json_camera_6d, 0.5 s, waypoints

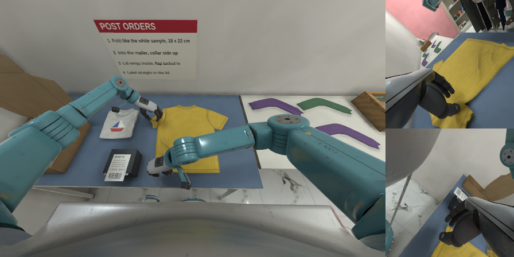R -124 183 523, 0 55 83, -100 -2 1, 26, tips 15 26 125, 21 67 126, 4 67 125. L -208 -52 680, 1 56 83, -100 -1 1, 25, tips 15 -26 124, 21 -67 125, 5 -67 125. Base. Camera 620, 0 -56 -83
{"right": {"position": [-0.124, 0.183, 0.523], "rotation": [-0.017, 0.833, -0.553, -1.000, -0.015, 0.009], "gripper": 0.026, "thumb": [0.015, 0.026, 0.125], "index": [0.021, 0.067, 0.126], "middle": [0.004, 0.067, 0.125]}, "left": {"position": [-0.208, -0.052, 0.680], "rotation": [-0.019, 0.829, -0.559, -1.000, -0.013, 0.015], "gripper": 0.025, "thumb": [0.015, -0.026, 0.124], "index": [0.021, -0.067, 0.125], "middle": [0.005, -0.067, 0.125]}, "base": [0.000, 0.000, 0.000]}

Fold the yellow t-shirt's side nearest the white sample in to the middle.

{"right": {"position": [-0.125, 0.181, 0.526], "rotation": [-0.018, 0.831, -0.556, -1.000, -0.014, 0.011], "gripper": 0.026, "thumb": [0.015, 0.026, 0.125], "index": [0.021, 0.067, 0.126], "middle": [0.004, 0.067, 0.125]}, "left": {"position": [-0.210, -0.053, 0.684], "rotation": [-0.017, 0.826, -0.563, -1.000, -0.010, 0.016], "gripper": 0.025, "thumb": [0.015, -0.026, 0.125], "index": [0.021, -0.066, 0.125], "middle": [0.005, -0.067, 0.125]}, "base": [0.057, 0.041, 0.000]}
